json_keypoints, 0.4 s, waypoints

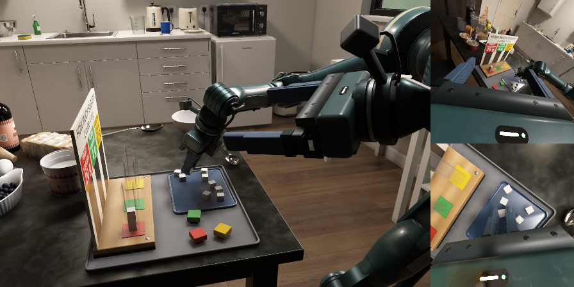R 567 -251 60, 37 -26 -89, -57 -82 0, 15. L 481 116 316, 74 -63 -22, -60 -78 20, 110. Base. Camera 572 501 454, -9 -91 -40, -99 10 -2
{"right": {"points": [522.7, -220.2, 166.9, 576.8, -236.8, 59.6, 556.5, -265.8, 59.7]}, "left": {"points": [391.7, 191.8, 343.1, 441.9, 65.6, 329.3, 519.8, 166.4, 303.4]}, "base": [0.0, 0.0, 0.000]}

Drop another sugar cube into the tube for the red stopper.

{"right": {"points": [573.2, -139.9, 259.9, 629.1, -134.3, 152.6, 622.3, -167.1, 152.5]}, "left": {"points": [391.8, 191.8, 343.1, 441.9, 65.6, 329.2, 519.9, 166.4, 303.3]}}
